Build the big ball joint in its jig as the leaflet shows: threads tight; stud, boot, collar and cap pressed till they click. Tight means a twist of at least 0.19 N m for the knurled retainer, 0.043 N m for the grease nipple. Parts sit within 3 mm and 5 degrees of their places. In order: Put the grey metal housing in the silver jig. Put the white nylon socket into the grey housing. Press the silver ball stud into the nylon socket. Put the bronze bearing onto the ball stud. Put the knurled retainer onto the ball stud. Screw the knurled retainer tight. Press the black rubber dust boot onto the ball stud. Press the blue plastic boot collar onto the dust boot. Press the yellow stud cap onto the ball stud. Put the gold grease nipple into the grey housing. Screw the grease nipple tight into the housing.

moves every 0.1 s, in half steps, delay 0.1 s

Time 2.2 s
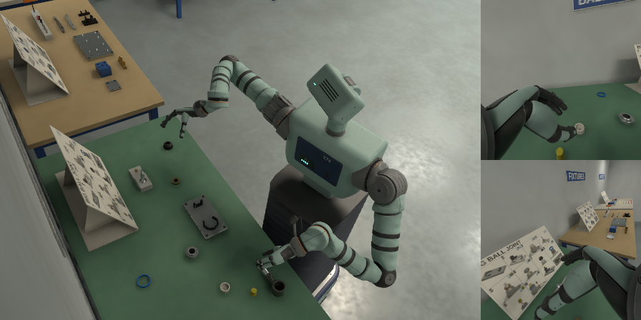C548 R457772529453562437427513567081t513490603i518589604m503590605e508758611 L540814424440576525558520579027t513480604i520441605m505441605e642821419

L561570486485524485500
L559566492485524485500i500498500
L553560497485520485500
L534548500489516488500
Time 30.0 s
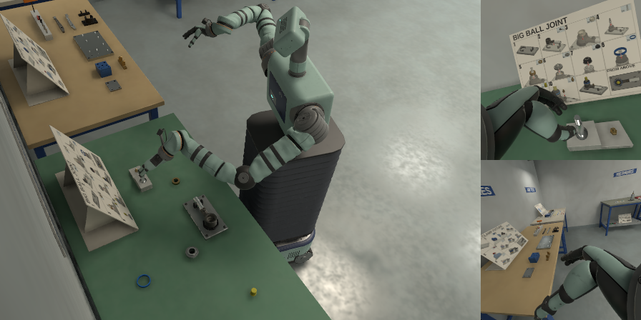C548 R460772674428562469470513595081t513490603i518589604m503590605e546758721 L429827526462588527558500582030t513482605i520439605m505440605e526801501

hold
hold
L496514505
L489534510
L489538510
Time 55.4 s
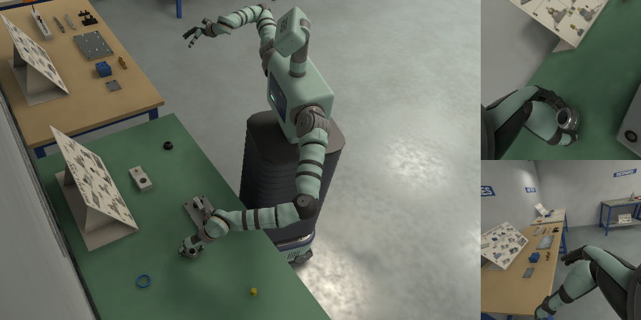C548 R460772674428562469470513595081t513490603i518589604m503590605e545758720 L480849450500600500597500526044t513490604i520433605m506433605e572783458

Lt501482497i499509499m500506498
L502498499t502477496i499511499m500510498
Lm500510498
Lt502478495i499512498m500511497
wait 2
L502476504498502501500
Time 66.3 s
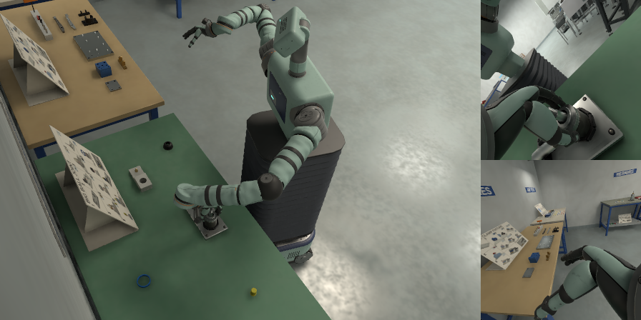C548 R460772674428562469470513595081t513490603i518589604m503590605e546758721 L495836482501600500425500434048t513491605i520431606m506431606e544770465

L506496499501398502500
L504496500501398502500m500501500e575480467
L504498500501396502500m500501499
L503498501501396502500
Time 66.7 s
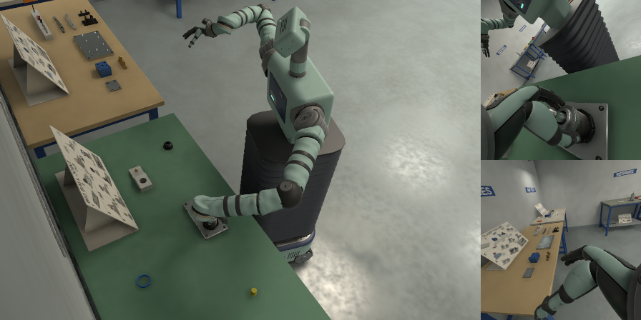C548 R460771674428562469470513595081t513490603i518589604m503590605e546758721 L496836482501600499495499400051t513493605i520429606m506429606e559768458

L503498501501396502500t500497500i500502500m500503500
L504498500498398501500t500495500i500504500m500505500
L504498500499406503500i500504500m500505500e534450496
L502494504502440504500t500495500i500499500m500501500
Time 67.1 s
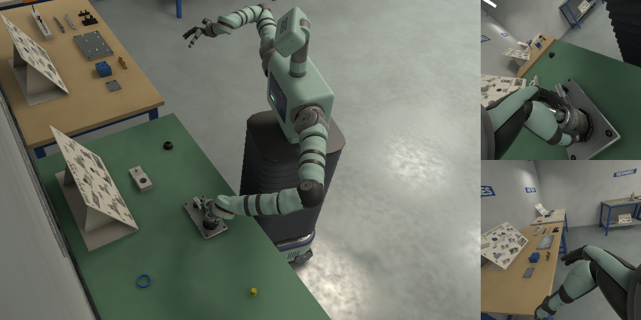C548 R460771674428562469470513595081t513490603i518589604m503590605e545758721 L496837482502600499568498427047t513490605i520431606m506431606e574760454

L502494504502478504500t499500500
Lt500494499i500503499m500503499
L503498501500504500500t501488498i499507499m499507498
L503498501499536498500t501483497i499509499m499509498e497530499
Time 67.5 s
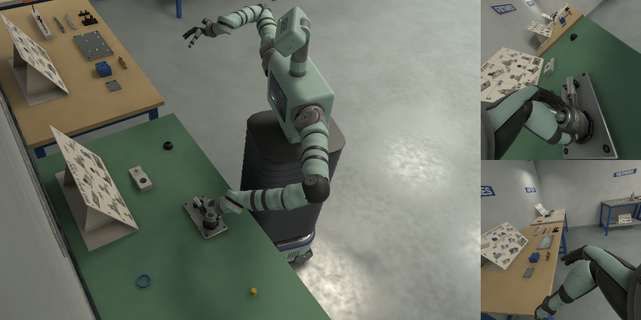C548 R460772674428562469470513595081t513490603i518589604m503590605e545758720 L496836482500600500586500448044t513489605i520431606m506432606e576756454

L503498501500576500500
L502498499501598502500t500484497i500509499m500509498
L500498500501604502500m501510498
L501496502500606500500e424532519
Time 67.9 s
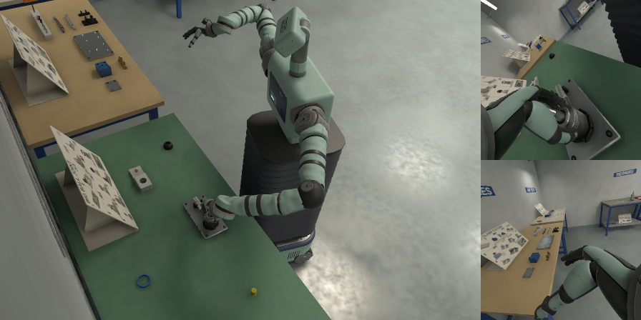C548 R460772674428562469470513595081t513490603i518589604m503590605e545758720 L496837482500600500552500414041t514487604i520433605m505433605e572764455

L501496502499606498500t499484497i499508499m500509498
L501498502499606498500
L503498501500606500500
L503496501497606499500e425504537
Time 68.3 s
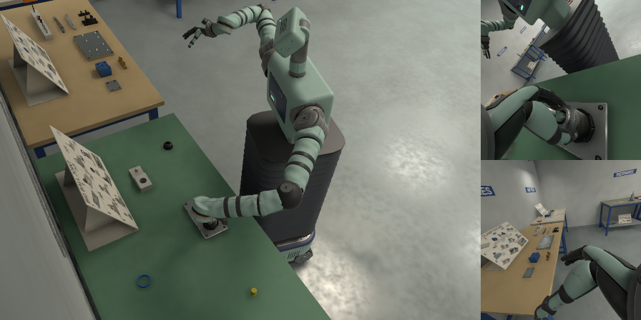C548 R460772674428562469470512595081t513490603i518589604m503590605e545758720 L496837481500600501474501403041t513487604i520434605m505434605e555770460

L501498502497606499500
L501498502497606499500
L501496502497606499500e454494529
L501496502497604499500
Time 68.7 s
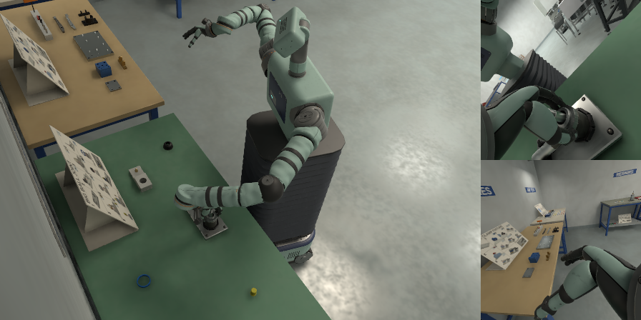C548 R460772674428562469470513595081t513490603i518589604m503590605e546758721 L496837481500600501412500452041t513488604i520435605m505434605e542771467

L501496502498602501500
L501496502498570501500
L501496502497528499500
hold
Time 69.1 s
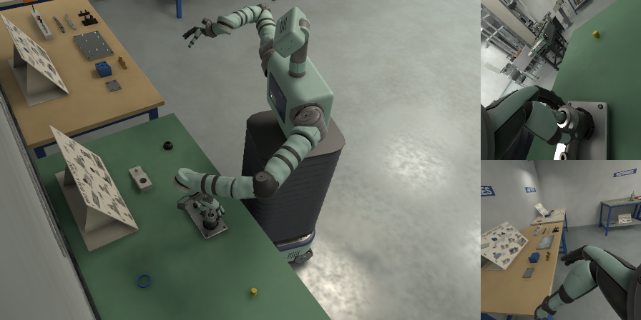C548 R460772674428562469470513595081t513490603i518589604m503590605e546758720 L495837481500600501402500518041t513488604i520434605m505434605e539771469

hold
L503496501t499485498i499506500m500507499
L503496501498494501500t500494500i500502500m500503500
L503496501498458501500t500501500i500499500m500499500
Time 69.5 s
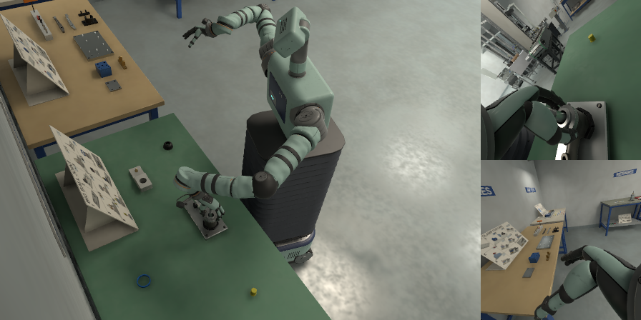C548 R460772674428562469470513595081t513490603i518589604m503590605e546758721 L495837482500600500402500520041t513488604i520434605m505434605e538771469

L504498500500418500500
L504498498500400500500t500502500i500498500m500498500
L504496498498396501500t500502500i500498500m500498500
L504496498500396500500t501502500i500497500
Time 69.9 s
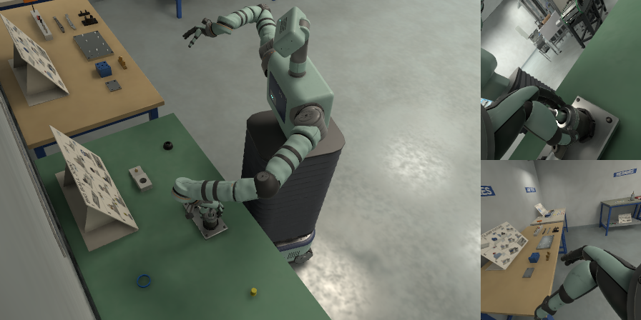C548 R460772674428562469470513595081t513490603i518589604m503590605e546758721 L495837482500600500408500460045t513490604i520432605m505432605e539770468

L504498498501396502500
L504498498501394502500t500501500m500499500
L504496500500396500500
L504496500500396500500e574480468
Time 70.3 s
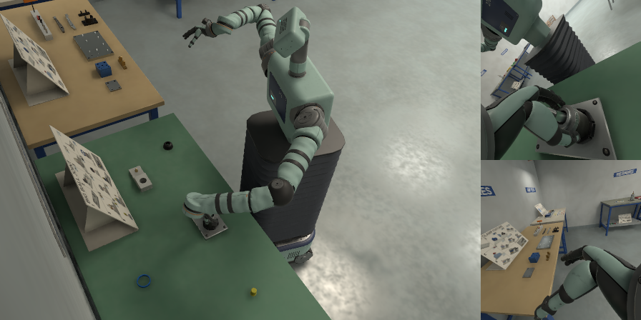C548 R460772674428562469470513595081t513490603i518589604m503590605e546758721 L496837482501600500465500406049t513492604i520430605m505430605e551770462

L504498498501396502500
L503498501499396503500
L503498501499396503500t500497500i500503500m500503500
L503496501499398503500t500495500i500505500m500505500
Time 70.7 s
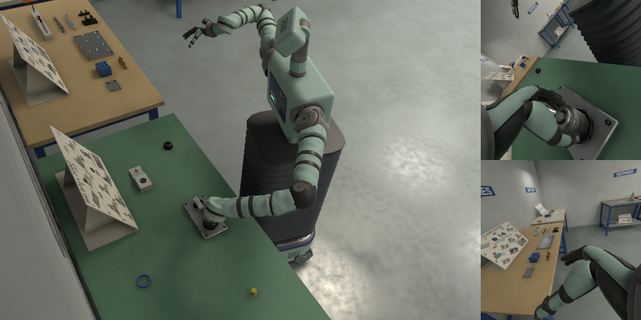C548 R460771674428562469470513595081t513490603i518589604m503590605e546758721 L496837482501600499543499410049t513492604i520430605m505430605e567765456

L503496501501404502500t500495500m500505500e536450495
L504496503502438504500t500495500i499500500m500500499
L504496503502478504500t500498500i499501500m500501500
L503496501501494502500t501492499i499504500m500505499
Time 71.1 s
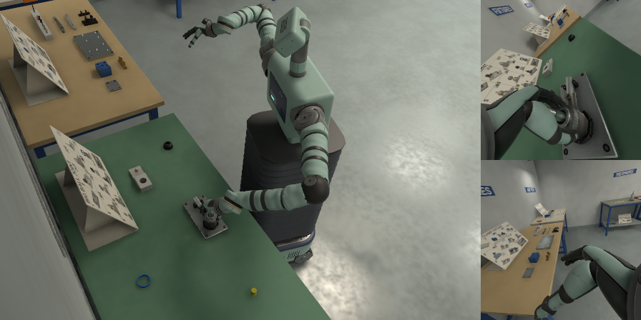C548 R460772674428562469470513595081t513490603i518589604m503590605e545758720 L496837482500600500585500447043t513488605i520432605m505432605e575756454

L503496501500502500500t501486498i499508499m500509498
L502498499497538499500t501484497i499509499m500509498e497526499
L502498499500578500500t501484497i499509499m500510498
L503498501503598501500t500484497
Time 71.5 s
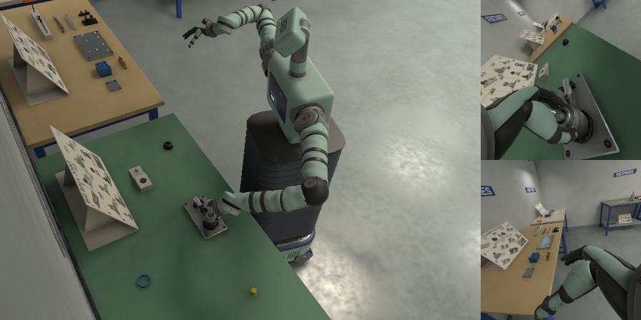C548 R460772674428562469470513595081t513490603i518589604m503590605e545758720 L496837482501600499574499432040t514486604i520433605m505433605e575758454

L501498502501604502500i500509499
L500496500500606500500
L503496501499606498500e415524527
L501498502497604499500
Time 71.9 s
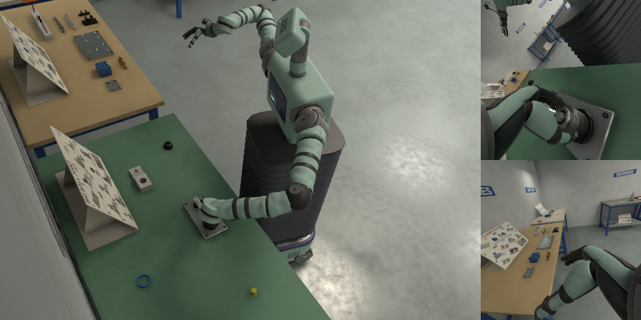C548 R460771674428562469470512595081t513490603i518589604m503590605e545758720 L496837481500600501504501400040t513487604i520434605m505434605e564768457

L501498502498604501500
L502496499499606498500
L500498500497606499500
L501498502497606499500e445496533
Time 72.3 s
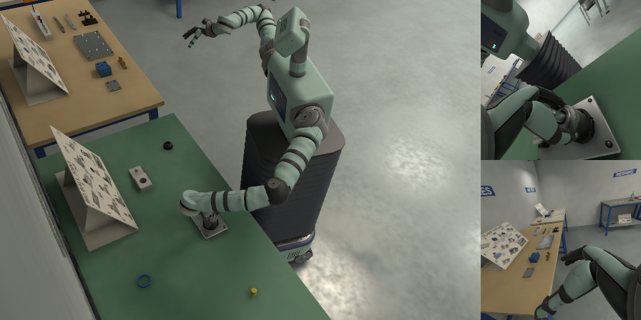C548 R460772674428562469470513595081t513490603i518589604m503590605e546758721 L496837481500600501431501428040t514487604i520435605m505434605e548772463

L501496502497606499500
L500496500497604499500
L500496500498602501500t498482497i499507499
L501496502498570501500
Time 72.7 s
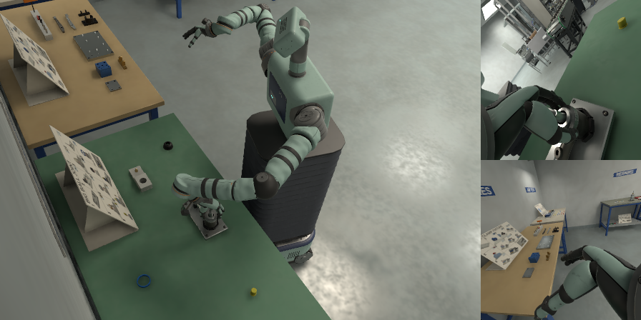C548 R460772674428562469470513595081t513490603i518589604m503590605e546758720 L495837481500600501400500499040t514487604i521435605m505434605e539771469

L501496502497528499500
hold
L502496499498500501500
hold
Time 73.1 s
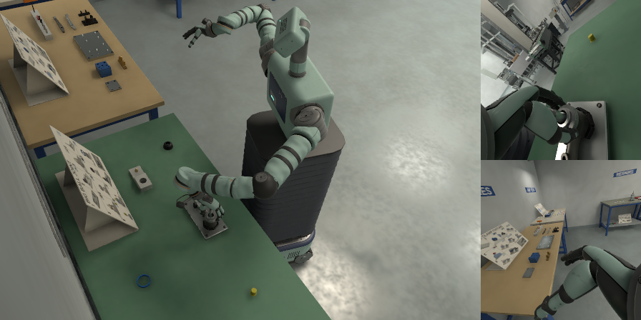C548 R460772674428562469470513595081t513490603i518589604m503590605e546758720 L495837482501600501402501521040t514487604i521434605m506434605e538772469

Lt499488498i499505499m500506499
Lt500495500i500502500m500503500
Lt501500500i500499500m500499500
L503498501500466500500t500501500i500499500
L503498501500422500500t500501500i500498500m500498500
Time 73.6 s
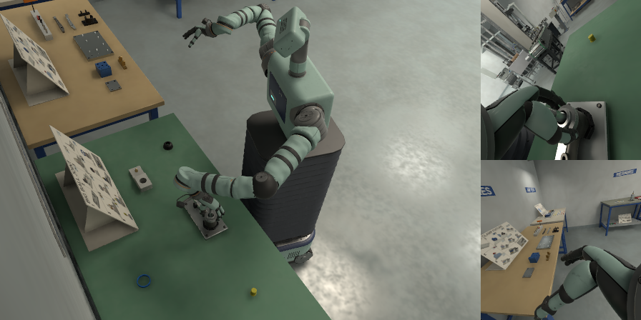C548 R460772674428562469470513595081t513490603i518589604m503590605e546758721 L495837482500600500401500517043t513489605i521433605m506433606e538772469

L502496499500402500500t500502500i500498500m500498500
L504496498500398500500t500503500i500497500m500497500
L505498497501396502500m500498500
L504498498501396502500
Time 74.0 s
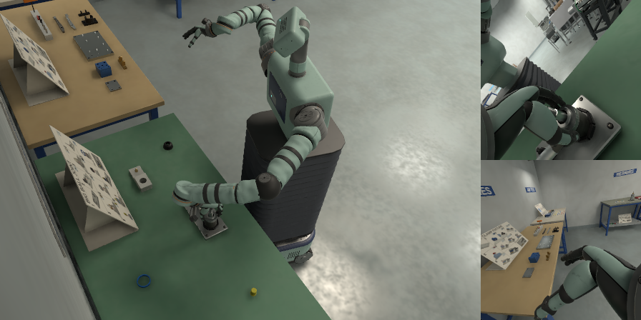C548 R460772674428562469470513595081t513490603i518589604m503590605e546758721 L495837482500600500416500446048t513491605i521430605m506430606e541771467

L504496500500396500500e557492467
L504496500500396500500i499500500
L504498500501394502500
L503498501501396502500e579478470
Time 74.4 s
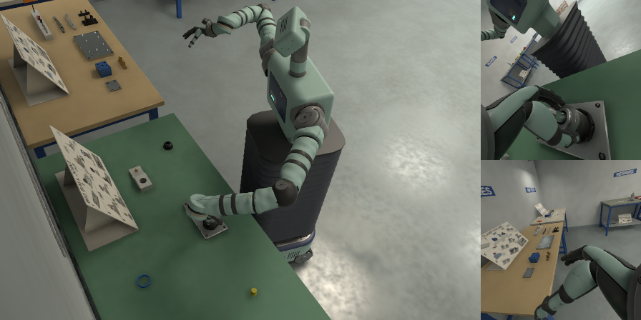C548 R460772674428562469470513595081t513490603i518589604m503590605e546758721 L496837482501600499481499402050t513492605i520430605m506430606e554769460

L503496501501396502500
L503498501501396502500t500498500i500502500m500502500
L503498501499398503500t500495500i500505500m500505500
L503498501499400503500m500505500
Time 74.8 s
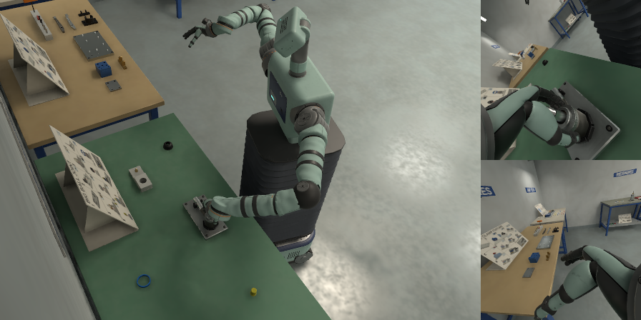C548 R460771674428562469470513595081t513490603i518589604m503590605e546758721 L496837482502600499557498418048t513492605i520430605m506430606e570763455

L502494504502430504500t500495500i500505500m500500499e521460498
L504494503502472504500t500496500i500499500
L503496501501494502500t500497500i500501500m500503499
Lt501491499i499504499m500507499
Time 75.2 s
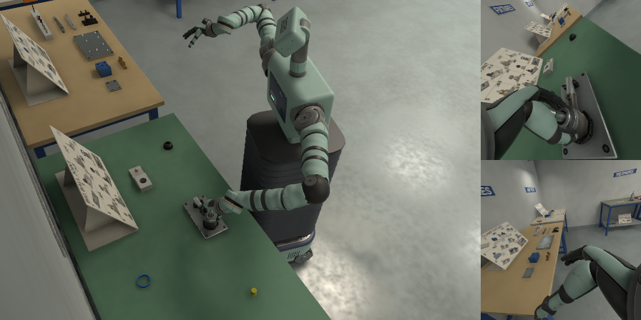C548 R460772674428562469470513595081t513490603i518589604m503590605e545758720 L496837482500600500585500448044t513488605i520432606m506431605e576756454

L502498499498528501500t501485498i499509499m499510499
L503498501498570501500t501484497e485544501
L503498501502596499500t500483497i499509499m500509498
L502498499502604499500
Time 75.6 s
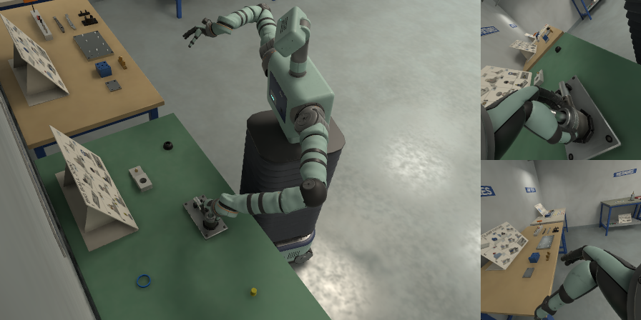C548 R460771674428562469470513595081t513490603i518589604m503590605e545758720 L496837482500600499563499422040t514487605i520434605m505433605e574760454

L500498500500604500500m501509498
L501498502500604500500m500509498e420526524
L503498501500606500500
L500498500497606499500
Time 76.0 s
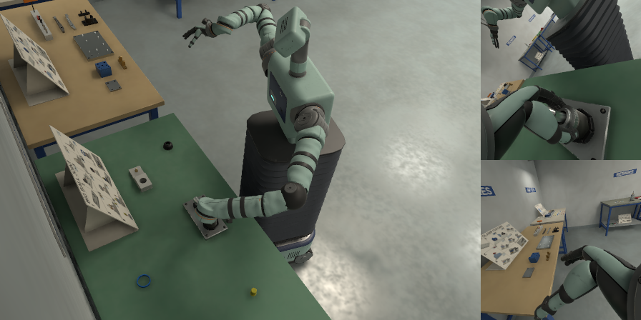C548 R460772674428562469470512595081t513490603i518589604m503590605e545758720 L496837482499600501488501401040t514487605i520434605m505434605e561769458

L500498500497604499500
L501498502497606499500
L501498502497606499500
L501498502497606499500e452490530
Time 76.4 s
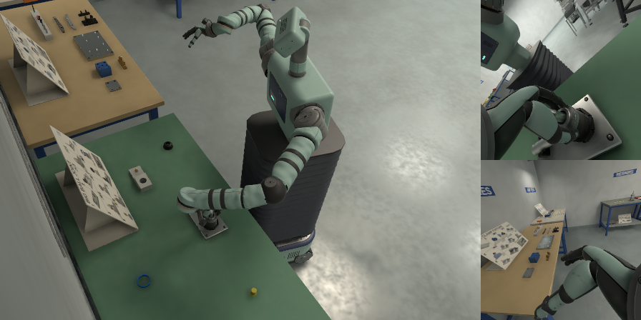C548 R460772674428562469470513595081t513490603i518589604m503590605e546758721 L496837481499600501420500440040t514487605i520435605m505434605e545772465

L501498502497606499500t498483497
L501498502497606499500
L501496502497576499500
L501496502498534501500
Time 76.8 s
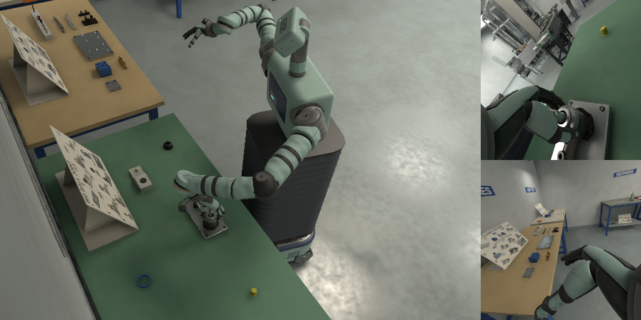C548 R460772674428562469470513595081t513490603i518589604m503590605e546758721 L495837482500600501401500513040t515487605i520435605m505434605e539771469

Lt496483497
hold
Lt496484497m501508499
Lt499492499i500504500m500504500
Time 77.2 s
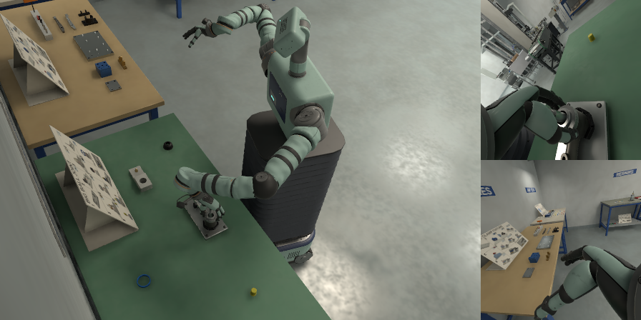C548 R460771674428562469470512595081t513490603i518589604m503590605e546758720 L495837481500600501402500521040t513487605i520435605m505434605e538771469

Lt501500500i500499500m500501500
L503498501498474501500t501501500m499499500
L503498501498432501500t500502500i499498500
L502498499498404501500t500502500i499498500m500498500
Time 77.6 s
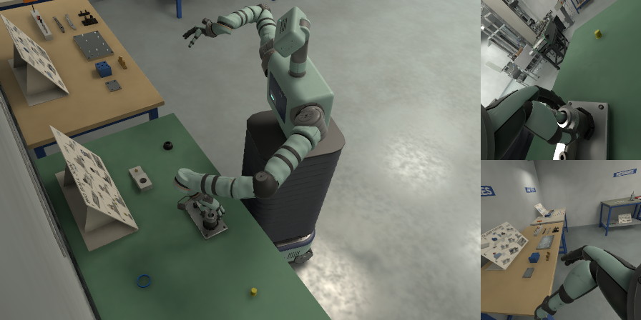C548 R460772674428562469470513595081t513490603i518589604m503590605e546758720 L495837482500600500400500506044t514489605i520433605m505432606e538771469

L501498497500396500500t501503500i500497500m500497500
L504496498500394500500
L505496497500394500500
L505498497500396500500t499500500
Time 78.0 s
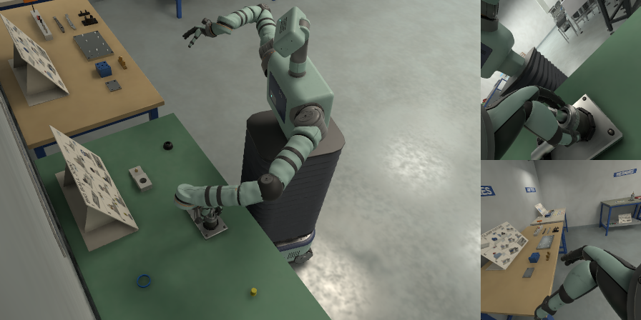C548 R460772674428562469470513595081t513490603i518589604m503590605e546758721 L495837482500600500426500433049t515492605i520430605m505430606e543770466

L504498500500396500500
L504496500501394502500m501500500e576484464
L504496498501394502500t499500500
L502498499501396502500
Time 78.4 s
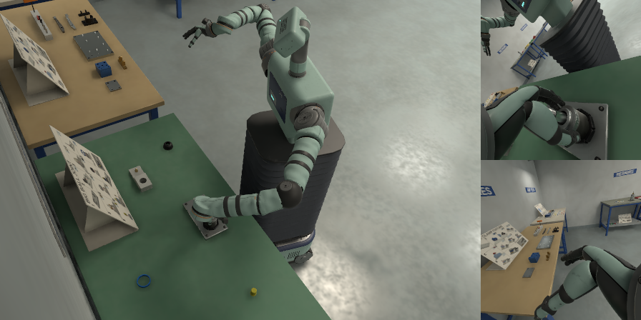C548 R460772674428562469470513595081t513490603i518589604m503590605e546758721 L496837482501600500497500400049t514492605i520430605m505430606e557769459

L503498501501396502500m500501500
L503498501498396501500t499495500i500505500m500505500e561456486
L503498501498398501500
L502494504502422504500i500505500m500506500
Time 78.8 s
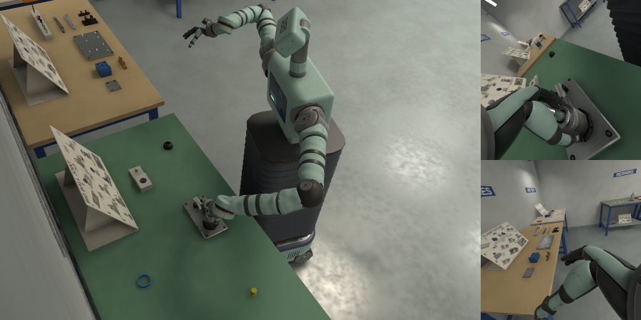C548 R461771674428562469470512595081t513490603i518589604m503590605e545758720 L496837481502600499569498428046t513490605i520432605m506432606e572761455

L504494503502464504500t500496500i500499500m500500499
L503496501501490502500t501495500i499502500m500503499
L503496501501496502500t502488498i499505499m499506498
L503498501500520500500t502483497i499509499m499510498
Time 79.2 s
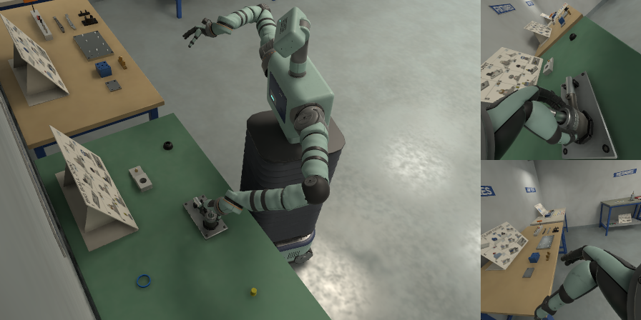C548 R460772674428562469470513595081t513490603i518589604m503590605e545758720 L496837482500600500586500448043t512488605i520433606m506432605e576756454

L502498499499562498500
L502498499500592500500t501484497i499509499m500510498
L503498501501602502500
L503496501501604502500
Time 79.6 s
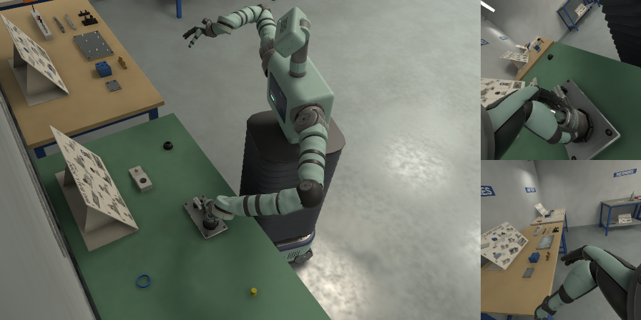C548 R460772674428562469470513595081t513490603i518589604m503590605e545758720 L496837482500600500550499413040t514487604i520434605m505434605e572762455

L500496500500606500500t499484497
L500498500499606498500
L501496502499606498500
L501496502497606499500
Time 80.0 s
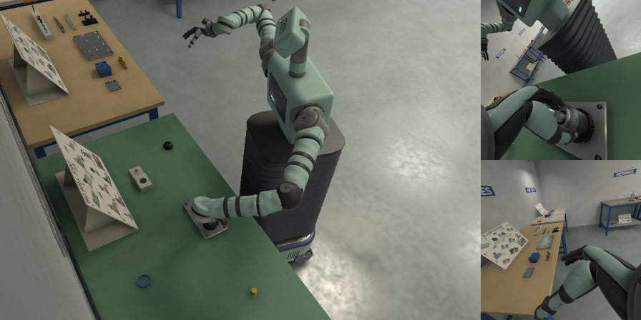C548 R460771674428562469470512595081t513490603i518589604m503590605e545758720 L496837481500600501472501404040t513487604i520435605m505434605e557770459

L500498500497604499500e430502539
L500496500497604499500
L500496500497606499500
L501496502497606499500e465494523
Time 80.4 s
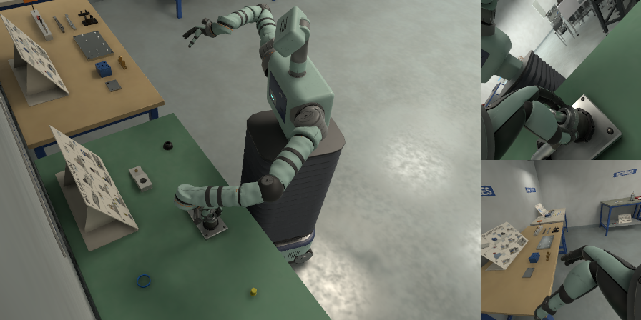C548 R460772674428562469470513595081t513490603i518589604m503590605e546758721 L496837481500600501412500453040t513488604i520435605m505434605e543772466

L499496503498606501500
L498496501498584501500
L501496502498542501500t497483497
hold
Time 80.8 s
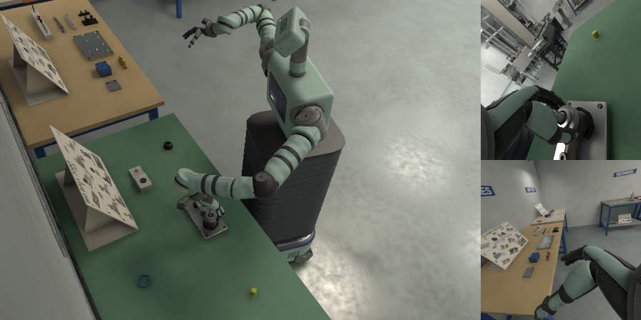C548 R460772674428562469470513595081t513490603i518589604m503590605e546758720 L495837482500600501402500519040t514488604i520435605m505434605e538772469

L502496499497502499500
hold
L501496502498500501500
Lt499491499i500504500m500505499
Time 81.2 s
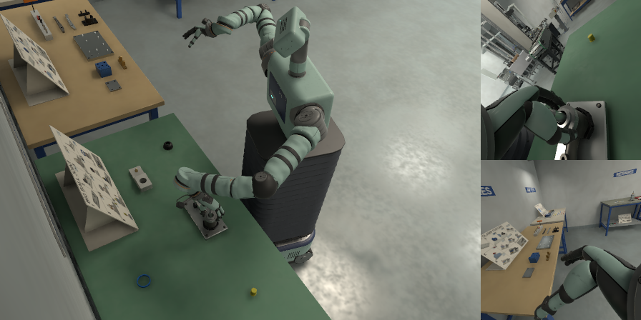C548 R460772674428562469470513595081t513490603i518589604m503590605e546758721 L495837481501600500402501521040t512487604i520435605m505434605e538772469

L503496501t500499500i500501500m500501500
L503496501498482501500t500501500i500499500m500499500
L503496501498440501500t500501500i500498500m500499500
L503498501500408500500t500502500i499498500m500498500
L504498498500396500500t500502500i500497500m500497500
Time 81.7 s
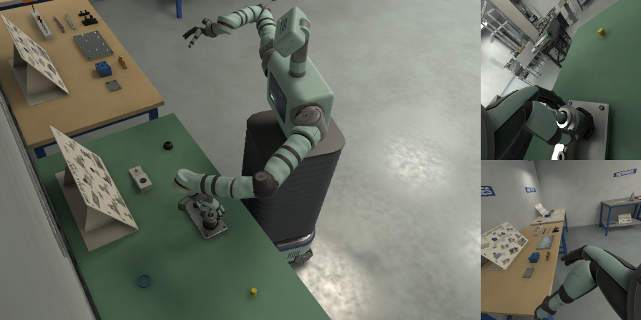C548 R460772674428562469470513595081t513490603i518589604m503590605e546758720 L495837482500600500400500500044t512490605i520433605m505433606e538771469

L504498498501394502500t500503500
L503496496501396502500t500502500i500498500
L505496497500396500500t500501500
L506498499500396500500
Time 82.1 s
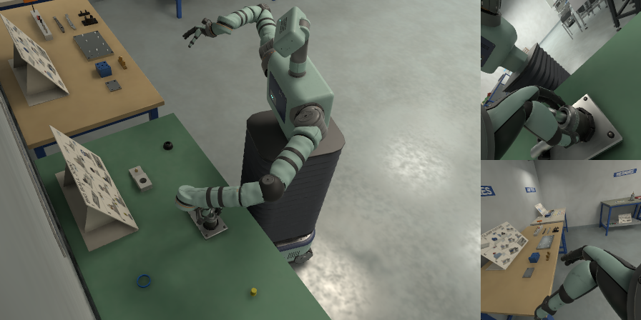C548 R460772674428562469470513595081t513490603i518589604m503590605e546758721 L495837482500600500430500429050t512492605i520430606m505430606e545770465

L504498500501394502500t500499500e576488464
L502498499501394502500
L502498499501396502500
L503496501501396502500e575466479
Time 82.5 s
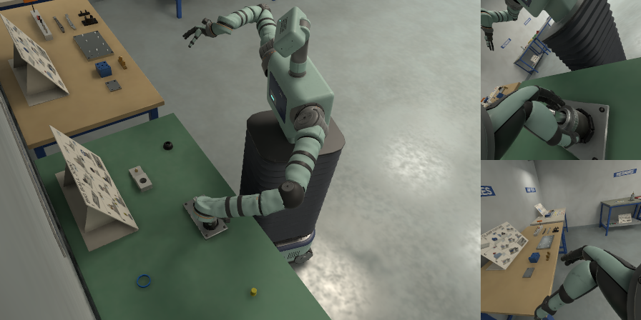C548 R460772674428562469470513595081t513490603i518589604m503590605e546758721 L496837482501600499503499400049t512492605i520430606m505430606e561768458

L503496501501396502500t500495500i500505500m500505500
L504498500499398503500
L503498501499416503500m500505500
L502496504502454504500t500496500i500499500m500500499
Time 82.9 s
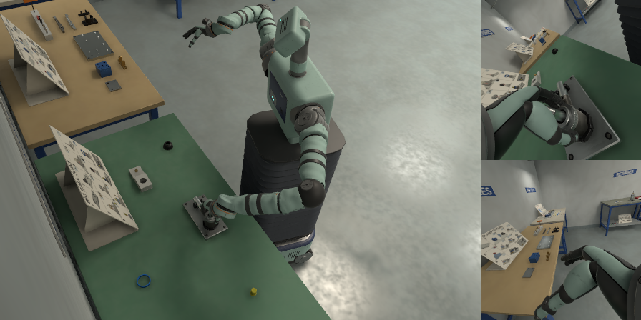C548 R460771674428562469470513595081t513490603i518589604m503590605e546758721 L496837482501600499573498432044t512489605i520432606m505432606e574760454

Lt501496500i500502500m500503499
L502496499501496502500t502489498i499505499m500505498
L502496499500514500500t503483497i499509499m500509498
L503498501499554498500
